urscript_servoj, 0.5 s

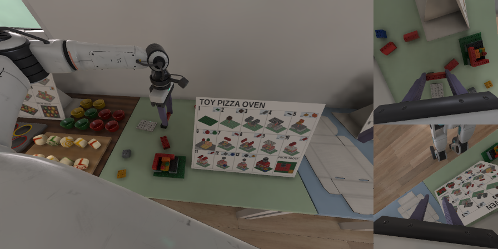R joints 130 60 -106 106 -65 103 -106, 399 -301 317, 0 0 -100, 46 89 0, 44. L joints 99 48 -105 99 -86 81 -32, 481 244 118, 2 0 -100, -99 -13 -2, 62. Torso joints 307. Base. Head 20 50. Camera 142 26 531, 60 22 -77, 34 -94 0
servoj([2.2730, 1.0389, -1.8441, 1.8478, -1.1418, 1.8008, -1.8524]) # right
rq_move(166) # right
servoj([1.7279, 0.8326, -1.8289, 1.7256, -1.5028, 1.4056, -0.5604]) # left
rq_move(131) # left
set_torso([0.307])
set_base([0.000, 0.000, 0.0000])
set_head([0.3506, 0.8718])

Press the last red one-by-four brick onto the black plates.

servoj([2.2731, 1.0384, -1.8440, 1.8478, -1.1427, 1.7995, -1.8524]) # right
servoj([1.7216, 0.8139, -1.8183, 2.1076, -1.5506, 1.4045, -0.0567]) # left
rq_move(155) # left
set_base([0.000, 0.000, -0.0004])
